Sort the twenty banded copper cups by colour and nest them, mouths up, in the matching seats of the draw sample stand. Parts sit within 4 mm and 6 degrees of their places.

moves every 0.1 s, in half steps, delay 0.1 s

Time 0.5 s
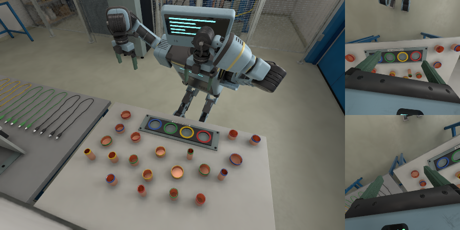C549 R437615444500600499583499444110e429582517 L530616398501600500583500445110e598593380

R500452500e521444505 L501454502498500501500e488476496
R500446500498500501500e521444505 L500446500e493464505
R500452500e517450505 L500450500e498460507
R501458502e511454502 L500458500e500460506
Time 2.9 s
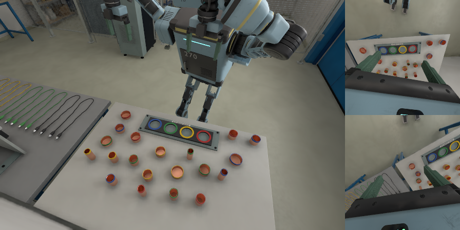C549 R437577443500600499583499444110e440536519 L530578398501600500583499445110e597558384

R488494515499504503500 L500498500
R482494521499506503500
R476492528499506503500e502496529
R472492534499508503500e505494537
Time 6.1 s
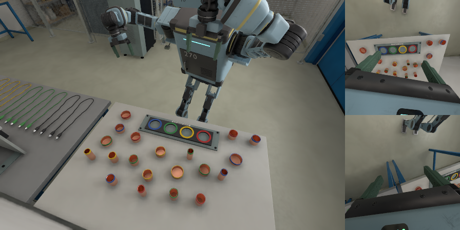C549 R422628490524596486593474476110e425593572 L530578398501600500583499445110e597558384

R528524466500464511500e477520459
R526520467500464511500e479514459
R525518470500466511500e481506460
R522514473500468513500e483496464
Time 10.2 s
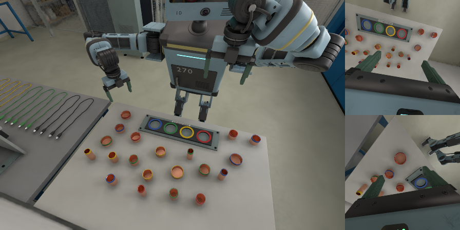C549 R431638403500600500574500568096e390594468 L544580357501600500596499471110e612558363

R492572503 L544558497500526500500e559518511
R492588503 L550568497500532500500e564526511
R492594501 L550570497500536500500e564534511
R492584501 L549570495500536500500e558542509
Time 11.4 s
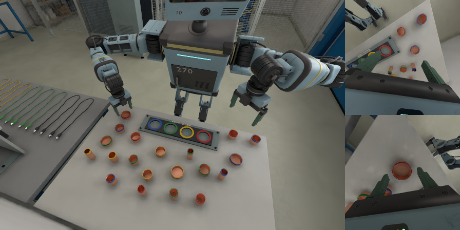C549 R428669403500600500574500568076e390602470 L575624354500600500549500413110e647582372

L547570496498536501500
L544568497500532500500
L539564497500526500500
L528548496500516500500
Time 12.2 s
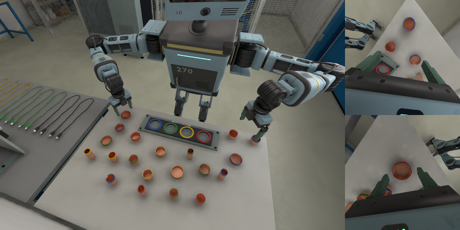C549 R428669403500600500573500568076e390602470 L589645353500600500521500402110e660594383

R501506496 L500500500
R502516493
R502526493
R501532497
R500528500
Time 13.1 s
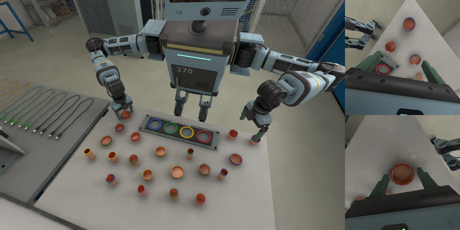C549 R428677402500600500573500568076e391604467 L589645354500600500521500402110e660594383

R500500500500500500471
hold
hold
hold
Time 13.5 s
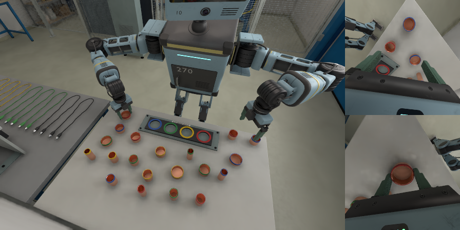C549 R428676402500600500573500568057e391604467 L589645353500600500521500402110e660594383

hold
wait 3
R508488497
R519476493
R545466484
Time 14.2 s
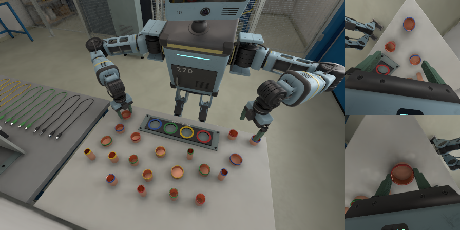C549 R429675402500600500573500568057e391604467 L588645354500600500521500402110e660594383

R572464476 L500500500
R593468469e516498414
R600476466e524500400
R604482465e532504395
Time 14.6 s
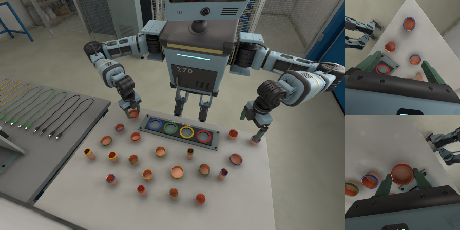C549 R446668396500600500573500568057e392604455 L588645354500600500521500402110e660594383

R607488466e544508393
R606488464e552506396
R604492465e559508403
R606494464e566510406
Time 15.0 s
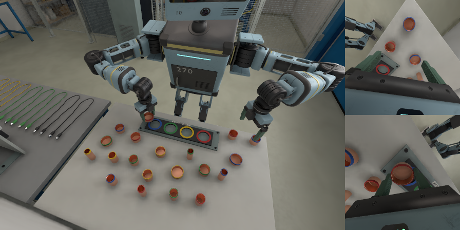C549 R468665388500600501573500568057e401605431 L588645354500600500521500402110e660594383

R607496466e576506409
R607498466e580504416
R606496464e586504425
R606496464e591506433
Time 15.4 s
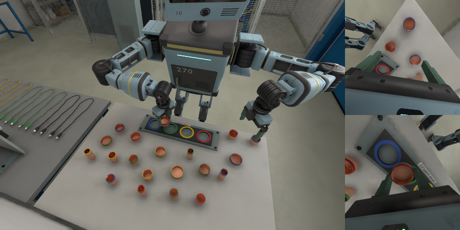C549 R492665380500600501573500568057e418607411 L588645353500600500521500402110e660594383

R605500467e594506441
R605504467e596506449
R606504464e599504456
R606504464e602504464
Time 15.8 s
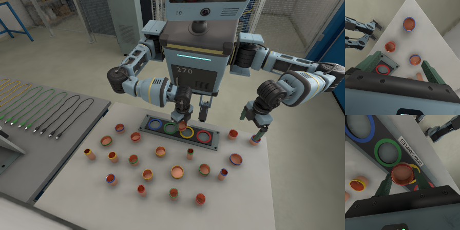C549 R512665374500600501573500568057e438608397 L588645354500600500521500402110e660594383

R602506465e601504472
R591506470
R578508474
R555510482
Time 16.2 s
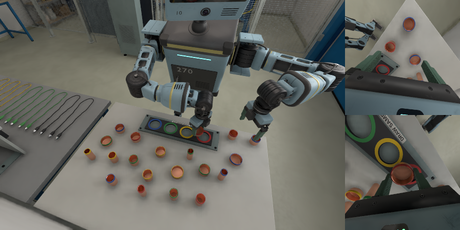C549 R536666366500600501573500568057e461609391 L589645353500600500521500402110e660594383

R530508489
R511504494
hold
hold
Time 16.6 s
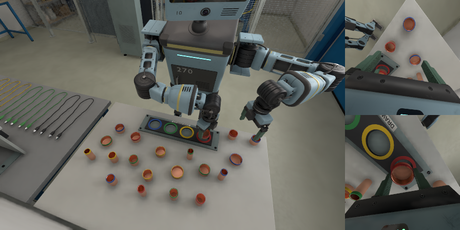C549 R542668364500600501573500568057e469610390 L589645353500600500521500402110e660594383

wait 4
R500502500
R502506499
R503510501
R503510503
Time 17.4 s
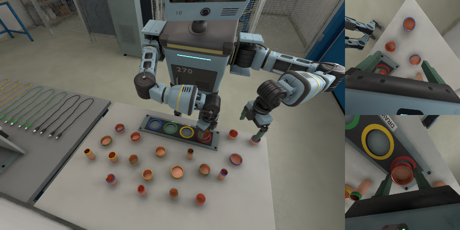C549 R542668363500600500573500568057e469610390 L588645354500600500521500402110e660594383

R503510503
R503510501
R500510500
R500510500
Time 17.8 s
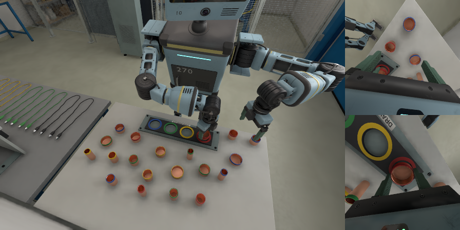C549 R543671364500600500573500568057e470612390 L588645354500600500521500402110e660594383

R500510500
R500510500
R500512500
hold
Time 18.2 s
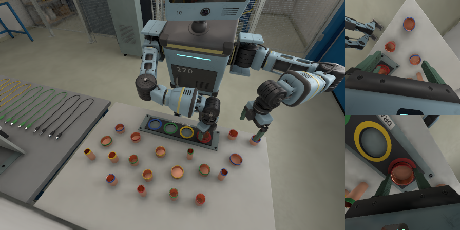C549 R543673364500600500573500568057e470613390 L588645354500600500521500402110e660594383

R500502500
R500500500
hold
R500500500500500500515 L500500500500500500466
L498506494
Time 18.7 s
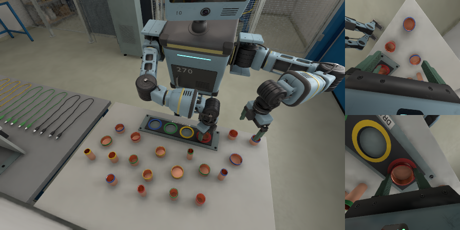C549 R543674364500600500573500568057e470614390 L588645354500600500521500402110e660594383

L492514484
R498492501 L484528467
R498480501 L475544447
R486458503e482472496 L468558435e459508455
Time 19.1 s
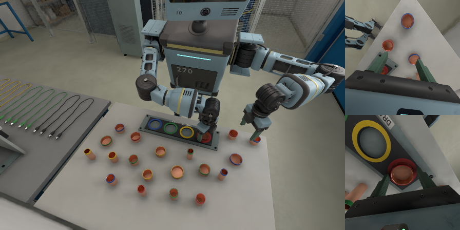C549 R543674364500600500573500568072e470614390 L587647351500600500521500402076e657595380

R469436509 L464566430
R448426516 L465562432
R430434523 L471556442
R416444528500502500500 L479544459
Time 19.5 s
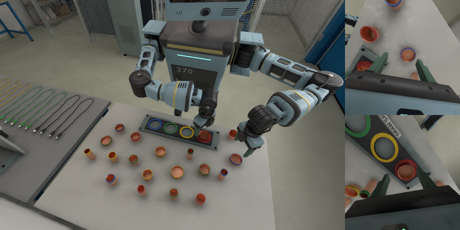C549 R536662366500600500573500568072e463607390 L579662336500600501521501402076e647598370

R408452533e406474521 L487530475
R403462533e405476530 L493516487
R401468533e405482538
R400474534e407488544
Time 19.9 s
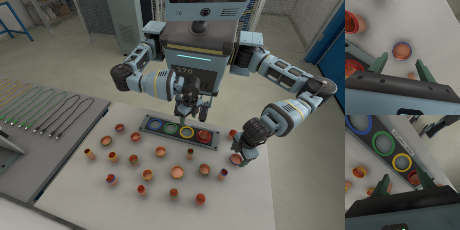C549 R517651373501600499574500568072e443601395 L576669329500600500521500402076e642600367

R400480534e407492550
R400484534e411494560 L500500500
R398484535e414494567
R398488535e416494575
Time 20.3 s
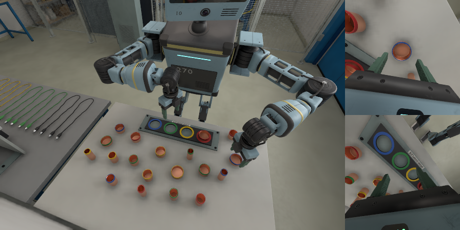C549 R498646379501600499574500568072e422599406 L576669329500600500521500402076e642600367

R396492537
R398492535
R400496534 L500500500
R398496535
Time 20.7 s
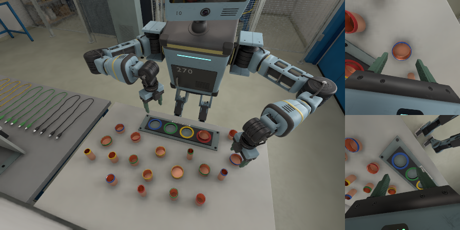C549 R473644388501600499574500568072e405599425 L576669329500600500521500402076e642601367

R398498535
R398500535
R398504535e466494608
R406506534e476492600
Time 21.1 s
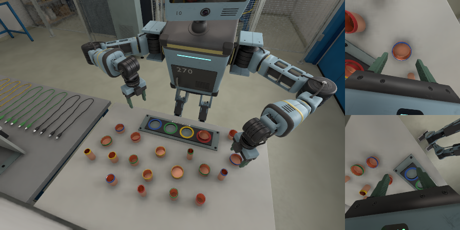C549 R451643396501600500573500568072e394599448 L576669329500600500521500402076e642601367

R419506529
R439506520
R462508512
R481508507
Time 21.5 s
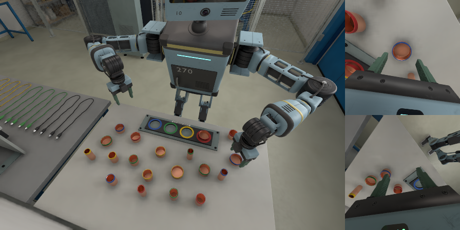C549 R435644402501600500574499568072e390598466 L576669329500600500521500402076e642601367

R494504502
hold
hold
L506508504
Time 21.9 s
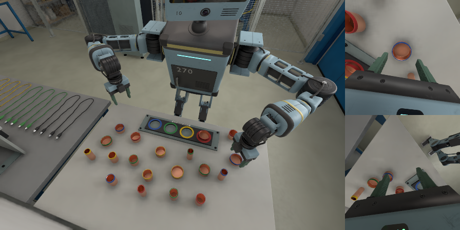C549 R431646403501600500574500568072e390599469 L576669329500600500521500402076e642601367

L510516509
L509528507
L505536502
L503536501
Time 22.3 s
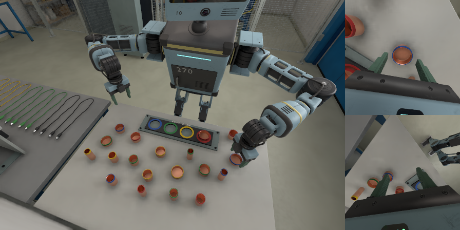C549 R431645403500600500574500568072e390599468 L578673330500600500521500402076e644602367

L500526500
L498512501e497498499
hold
R498500501
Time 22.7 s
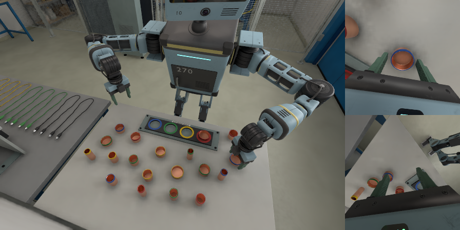C549 R431645403500600500574500568072e390598468 L578678331500600500521500402076e643604367

L500502500500500500471
hold
hold
hold
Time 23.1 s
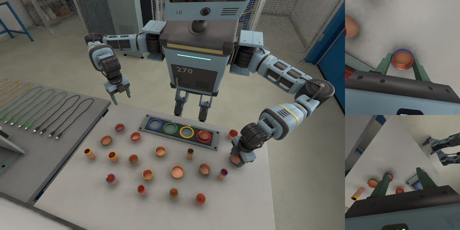C549 R431645403501600500574500568072e390598469 L578678331500600500521500402057e643603367

hold
hold
L497486503
L489472506
L466458517
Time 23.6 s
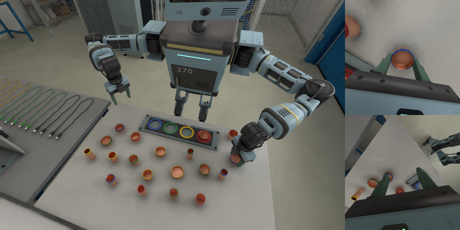C549 R431645403500600500574500568072e390598469 L577676331500600500521500402056e643603367

L439450532
L419456542
L409468548e442486463
L403478550e431486461
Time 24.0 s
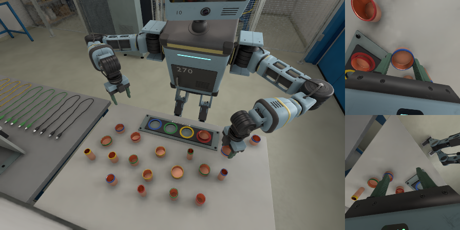C549 R431645403500600500574500568072e390598469 L563667338500600499521499402056e637601363

L403484550e423492464
L401486550e418498466
L402492552e413502470
L404494551e410502475
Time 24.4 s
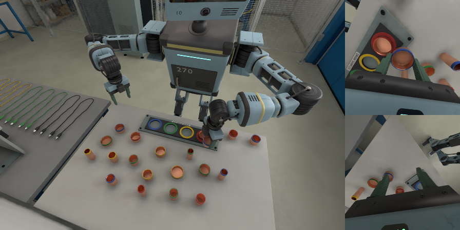C549 R431645403500600500574500568072e390598469 L545664348500600499521499402056e621599355

L401494550e402500480
L401500550e400504487
L401500550e398504494
L401500550e398504500
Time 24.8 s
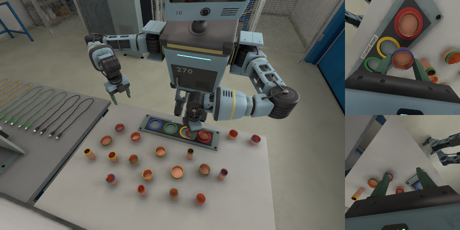C549 R431645403500600500574500568072e390598469 L521663360500600499521499402056e599599351

L403504550e396506507
L401504550e395508514
L403504550500500500500e397508522
L404508551e400510529
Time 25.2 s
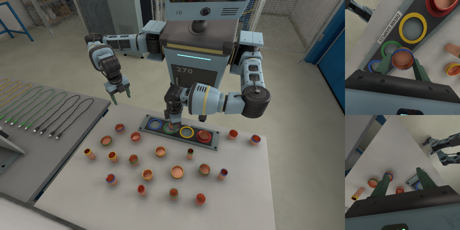C549 R431646403500600500574500568072e390598469 L499664372500600499521499402056e576601353

L405510549e404510534
L414512544501500502500e414510537
L428510536e430508536
L449508525
